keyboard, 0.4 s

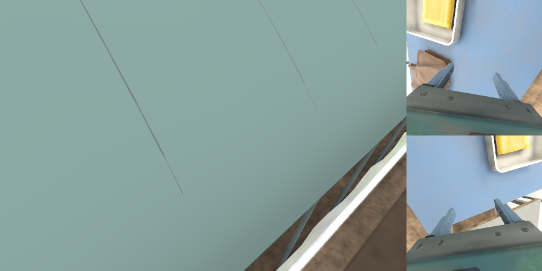R -590 867 701, 25 95 -20, 58 -32 -75, 89. L -261 864 966, 16 94 -29, -62 32 72, 90. Base. Camera 1065, 1 66 75, 100 -2 0

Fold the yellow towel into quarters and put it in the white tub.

esc
